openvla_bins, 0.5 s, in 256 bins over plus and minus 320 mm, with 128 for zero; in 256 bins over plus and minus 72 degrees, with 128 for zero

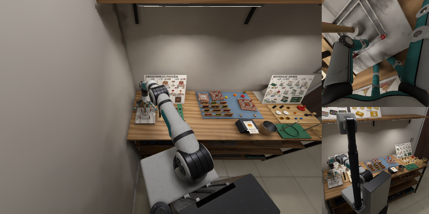R -151 16 1093, 0 85 53, 1 -53 85, 62, tips 0 -37 146, 112 -36 130, 22 33 147, -22 34 147, -110 -36 132. Base. Camera 1761, 0 -62 -79

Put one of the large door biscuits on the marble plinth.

128 132 125 128 128 128 76 128 128 128 128 128 128 128 126 128 128 126 128 128 128 128 128 128 128
